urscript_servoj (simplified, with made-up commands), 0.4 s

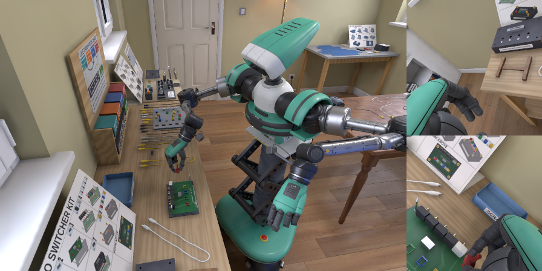R joints 76 35 -73 111 39 -85 79, 531 -35 105, -2 13 -99, 99 -10 -3, 4, tips 15 32 124, 16 58 126, 6 45 63, -10 42 56, -22 42 51. L joints 68 112 -54 131 72 -61 54, 421 430 203, 1 0 -100, -92 -39 -1, 22, tips 15 -28 124, 24 -65 125, 7 -65 125, -10 -40 66, -21 -39 59. Torso joints 189. Base. Camera 855 728 805, -43 -72 -54, -86 51 1
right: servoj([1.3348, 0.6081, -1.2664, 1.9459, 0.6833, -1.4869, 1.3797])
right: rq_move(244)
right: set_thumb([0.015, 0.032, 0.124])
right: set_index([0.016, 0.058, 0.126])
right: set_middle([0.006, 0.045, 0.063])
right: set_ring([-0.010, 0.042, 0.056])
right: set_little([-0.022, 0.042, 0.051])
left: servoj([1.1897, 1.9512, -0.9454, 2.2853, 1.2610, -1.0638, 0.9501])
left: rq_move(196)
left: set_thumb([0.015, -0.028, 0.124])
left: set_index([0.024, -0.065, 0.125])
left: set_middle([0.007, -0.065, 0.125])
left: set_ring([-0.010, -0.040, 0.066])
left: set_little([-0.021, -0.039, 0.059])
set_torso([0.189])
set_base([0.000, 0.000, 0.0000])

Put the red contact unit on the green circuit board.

right: servoj([1.3829, 0.1958, -1.3230, 1.6151, 0.5759, -1.6666, 1.6314])
right: rq_move(255)
right: set_thumb([0.016, 0.046, 0.120])
right: set_index([0.019, 0.043, 0.120])
right: set_little([-0.021, 0.041, 0.052])
left: servoj([1.1906, 1.9520, -0.9450, 2.2854, 1.2634, -1.0632, 0.9491])
left: rq_move(197)
